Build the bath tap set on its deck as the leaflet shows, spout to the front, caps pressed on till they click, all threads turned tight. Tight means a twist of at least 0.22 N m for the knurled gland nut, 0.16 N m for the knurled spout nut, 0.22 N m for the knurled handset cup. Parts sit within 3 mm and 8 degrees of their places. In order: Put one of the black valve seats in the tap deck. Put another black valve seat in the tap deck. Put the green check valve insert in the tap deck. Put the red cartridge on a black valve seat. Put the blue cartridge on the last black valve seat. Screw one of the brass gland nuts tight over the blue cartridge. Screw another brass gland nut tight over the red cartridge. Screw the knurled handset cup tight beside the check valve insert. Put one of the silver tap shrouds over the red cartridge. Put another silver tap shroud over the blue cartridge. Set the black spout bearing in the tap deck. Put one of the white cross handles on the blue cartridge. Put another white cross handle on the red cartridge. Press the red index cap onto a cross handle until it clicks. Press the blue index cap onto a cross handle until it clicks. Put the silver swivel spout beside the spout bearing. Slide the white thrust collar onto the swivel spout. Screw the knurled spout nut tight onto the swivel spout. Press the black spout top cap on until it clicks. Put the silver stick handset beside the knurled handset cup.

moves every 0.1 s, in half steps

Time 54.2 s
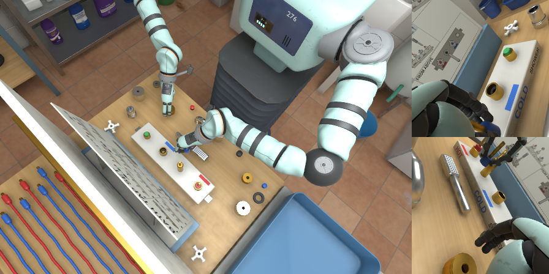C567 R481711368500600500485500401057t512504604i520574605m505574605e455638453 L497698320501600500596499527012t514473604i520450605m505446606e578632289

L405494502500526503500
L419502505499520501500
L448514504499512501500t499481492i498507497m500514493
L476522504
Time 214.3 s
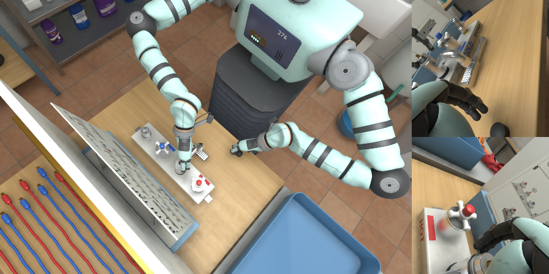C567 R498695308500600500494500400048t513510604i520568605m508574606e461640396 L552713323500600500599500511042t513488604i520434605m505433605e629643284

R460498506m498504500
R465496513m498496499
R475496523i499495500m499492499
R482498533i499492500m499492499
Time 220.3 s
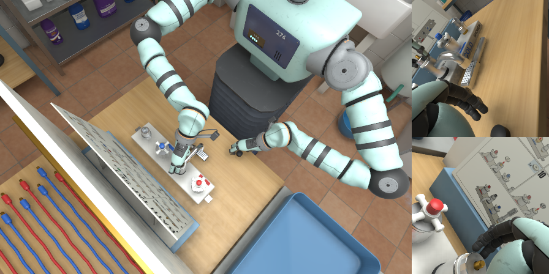C567 R495695304500600501461501408038t512514604i520564605m505565605e465639390 L552712323500600500599500511042t513488604i520434605m505433605e629643284

R499498504499400499500
R497498503499406499500
R499496501497442497500e497490500
hold
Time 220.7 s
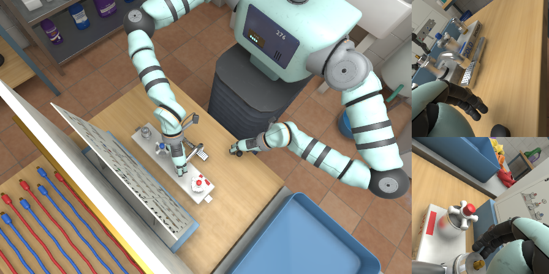C567 R495695305500600500523500403037t512514604i520564605m505564605e461637395 L552713323500600500599500511042t513488604i520434605m505433605e629643284

hold
R500496503500500500500
hold
Rt501503500i500498500m500498500
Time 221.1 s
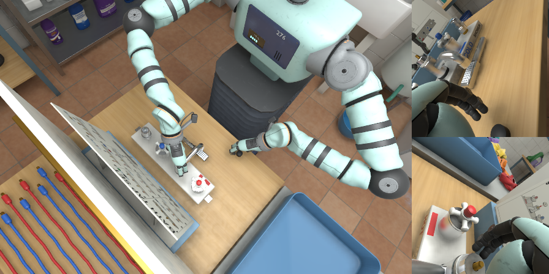C567 R495695304500600500524500403037t512514604i520564605m505564605e461637395 L552712323500600500599500511042t513488604i520434605m505433605e629643284

Rt501505500i500496500m500496500
R500500503500502500500m500496500
R500500503500504500500t500504500i500496500m500496500
R501498504500504500500t500499500i500496500m500496500
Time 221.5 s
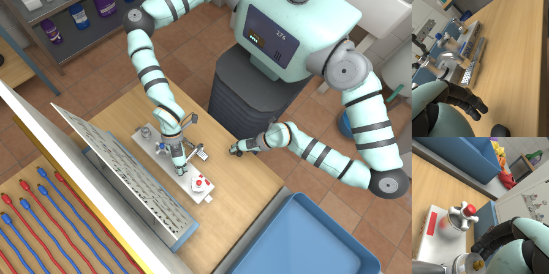C567 R495695305500600500522500402029t513518604i520559605m505560605e461637394 L552712323500600500599500511042t513488604i520434605m505433605e629643284

Rm500496500
R500498503500508500500i500496500m500501500
R500498503500532500500
R500498503500556500500t501506499i499499500m500497499
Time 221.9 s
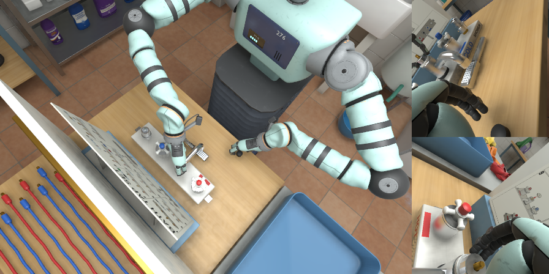C567 R495695304500600501505501400029t513517604i521557605m505560605e461637394 L552713323500600500599500511042t513488604i520434605m505433605e629643284

R500498503500568500500t501517496i498494498m500491497
R499498501500572500500t502526493i498489497m500487496
R499498501499572501500t502520494i499490497m500489496
R499498501499570501500t504523493i499490497m499487496
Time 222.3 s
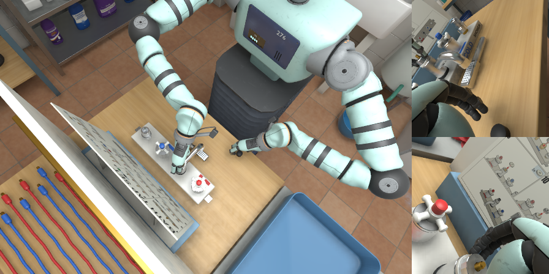C567 R496695304500600500453500412024t509521604i521555605m506559605e465637389 L552712323500600500599500511042t513488604i520434605m505433605e629644284

R496498501500572500500t506526491i498489497m499485495
R496498501500568500500t509529489i497488496m499484494
R497498503500542500500
Rt512529489i497489496
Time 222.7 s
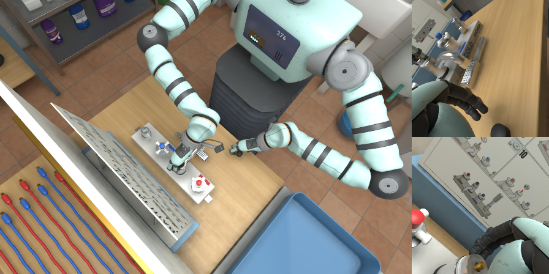C567 R495695304500600500424500435023t506521603i521554605m506559605e471638382 L552713323500600500599500511042t513488604i520434605m505433605e629644284

Rt514529489m498484493
hold
hold
R497498503500520500500t514529488
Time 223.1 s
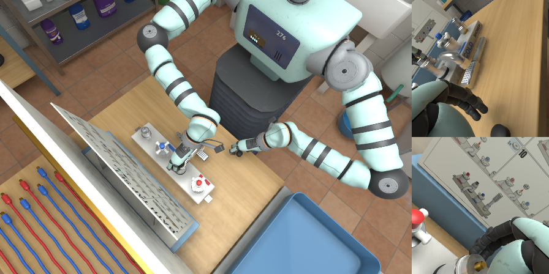C567 R495695304500600500422500437023t507521604i521555605m505558605e472638382 L552712323500600500599500511042t513488604i520434605m505433605e629644284

R497498503500536500500
R497498503500542500500t515530488i497488496
R496498504500540500500e537492469
R496498507500526500500
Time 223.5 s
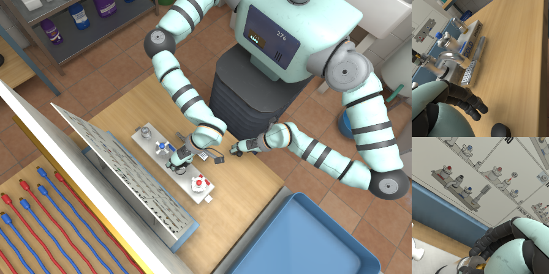C567 R495695303500600500408500461012t523530602i520552604m505558605e477637377 L552713323500600500599500511042t513488604i520434605m505433605e629644284

R496498510t501523490m499483493
Rt492513494i499493497m500487495
Rt492507497i499489496m500484494
R503494511t494506498m500485495 L501498507t500497500i500503500m500503500
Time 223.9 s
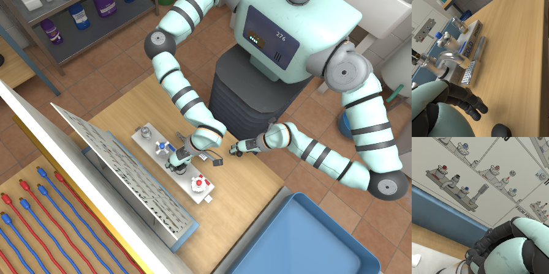C567 R494695302500600500407500463000t525543597i520549603m506554604e478637377 L552713323500600500599500511042t513488604i520434605m505433605e629644284

R501488504t494498502i499496499m499491497 L500508506t500495500i500505500m500505500
R500480497t491481507i500510502m499504500 L500518506t500495500i500505500m500505500
R500476494500500500500t489470507i502519502m500514501 L499522504t500496500i500505500m500505500
R500478494t490470506i501519502m500517501 L500522503t500496500i500505500m500505500
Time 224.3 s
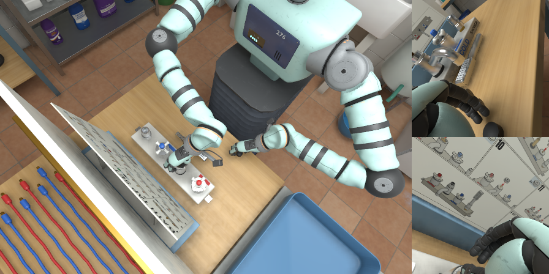C567 R494691301500600500407500463024t516524604i521560605m505560605e479635376 L552717324500600500599500511031t513483604i520440605m505439605e629646284

R499484496m500512501 L500516500t500496500i500505500m500505500
R497484500 L499510501t500496500i500505500m500505500
R494472506t499497500m500501500 Lt500496500i500505500m500505500
R492462520500498500500t500499500 L499500504t500496500i500505500m500505500
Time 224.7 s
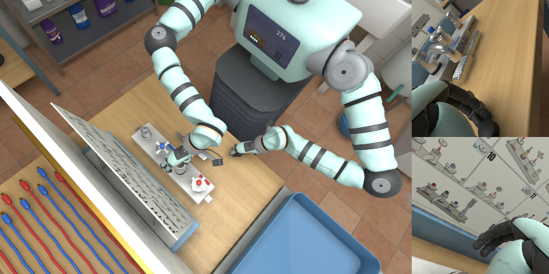C567 R493687301500600500407500463045t512510605i520568606m505568605e478633376 L551719323500600500599500511021t513479605i520445606m505445605e629648285

R478466551500490500500 L500500503t500496500i500506500m500505500
R464474582500480500500 Lt499500500i500506500m500501500
R457484598501472499500 Lt500499499i500502499m500501499
R454490601501468499500 Lt501491498i499504498m500504498
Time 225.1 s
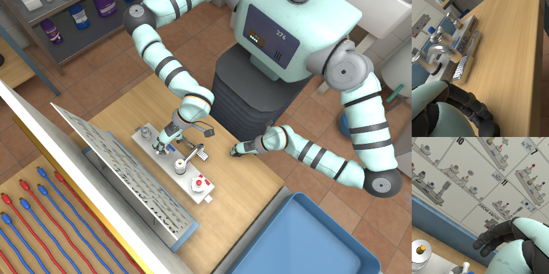C567 R485682318500600500415500448045t512510605i520568606m505568605e463630390 L551719323500600500599500511019t513479605i520448606m505447605e629648285

R455496596500464500500 Lt502483495i499506497m500507497
R459500592500462500500 L500496503t502479494i498509497m500509497
R461500588503462500500 L499482501
R461500585503462500500 L490464499t502482494m499509496
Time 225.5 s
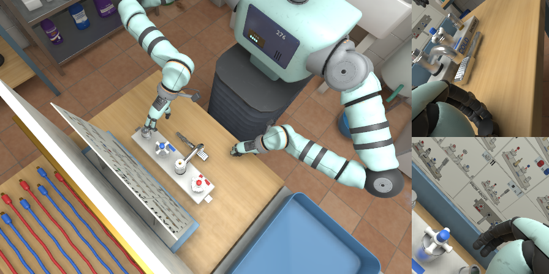C567 R476682338500600500433500426045t512510605i520568606m505568605e450631415 L551717323500600500599500511016t513476604i520447605m506447605e629647285

R461502585501462499500 L467450487i499510497e479460482
R461502585500464500500 L443444475e460456478
R459504586500464500500 L426442469e450458479
R458504588501462499500 L421444466e448460482
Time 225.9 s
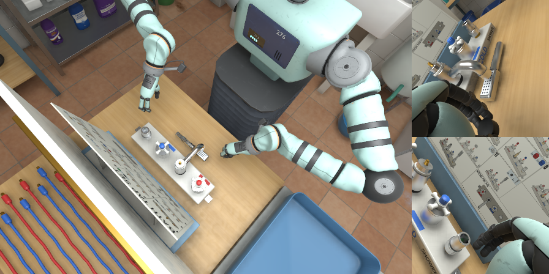C567 R468682356500600500456500410045t512510605i520568606m505568605e447628443 L538705317500600500599500511016t513476604i521448605m505447605e620639280

R457504592500464500500 L421448466e448464485
R458504596500466500500 L421450466e449466489
R461504591501470499500 L419450468e446464492
R464504579500478500500 L418448469e445468496
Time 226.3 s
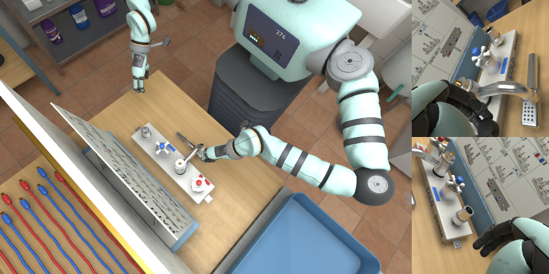C567 R459684376500600500479500402045t512510605i520568606m505568605e453618467 L520694309501600500599499511016t513476604i521448605m505447605e607631278

R472504560500486500500 L418450469e448474499
R482502538 L416450471e445472502
R492500520 L416450473
R497500508500498500500 L419452482
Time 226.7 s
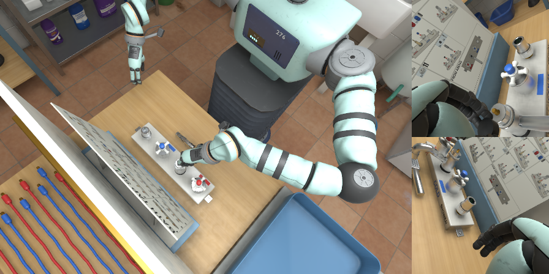C567 R456684383500600500483500401045t512510605i520568606m505568605e458613475 L502683302501600500599499511016t513476604i521448605m505447605e593625278

L441470500
L463492517
R500498503 L483512517
L499520510
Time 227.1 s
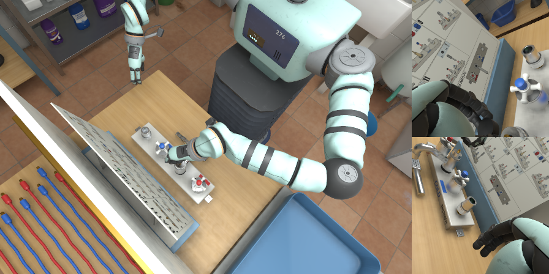C567 R456684383500600500484500401045t512510605i520568606m505568605e458612475 L494683304501600500599499511016t513476604i521448605m505447605e584625280

L503514506
hold
L500500503
hold
hold
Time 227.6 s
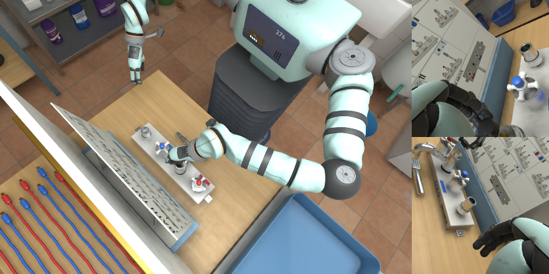C567 R456684383500600500484500401045t512510605i520568606m505568605e458612475 L495684304500600500599500511016t513476604i521448605m505447605e584626280

hold
R500500503
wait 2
L500508503501500501500
L503518503503500503500
L503522503
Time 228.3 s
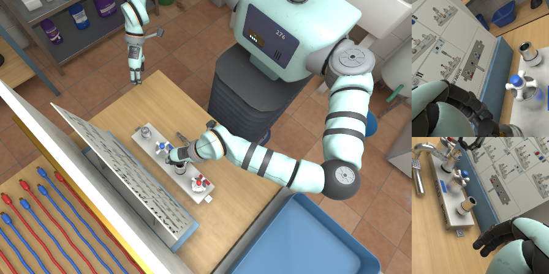C567 R456684383500600500484500401045t512510605i520568606m505568605e458613475 L495686304499600501599501511016t513476604i521448605m505447605e585628280

L500520503
L500514503
L500510503
hold
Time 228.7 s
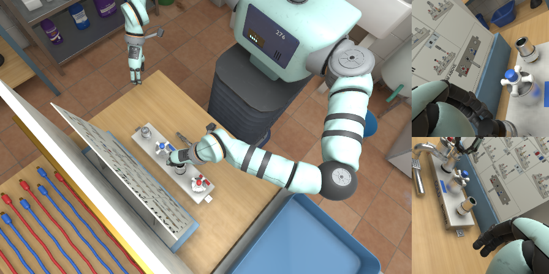C567 R456684383500600500484500401045t512510605i520568606m505568605e458613475 L495690304499600501599501511016t513476604i521448605m505447605e585630280

hold
hold
L500500503
L500504503
L499504504
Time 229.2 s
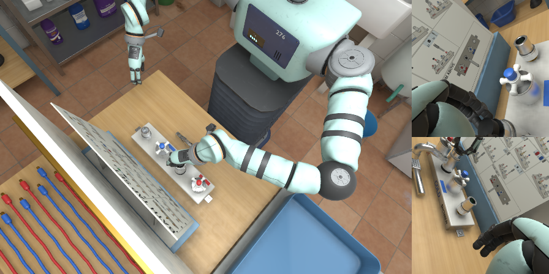C567 R456684383500600500484500401045t512510605i520568606m505568605e458613475 L495691304499600501599501511016t513476604i521448605m505447605e585631280

L500502503t501483494i497511496
hold
hold
Lt501487496i499508497m500506497
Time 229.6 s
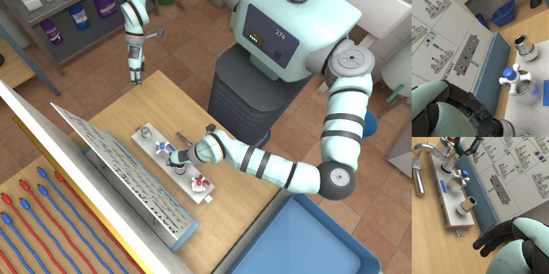C567 R456684383500600500484500401045t512510605i520568606m505568605e458613475 L495691304499600501599501511016t513476604i519448605m505448605e585631280

L500498503500498500500t500495499i500503499m500502499
Lt500501500i500499500m500499500
L500498503500502500500t500501500i500499500m500499500
Lt500501500i500498500m500498500
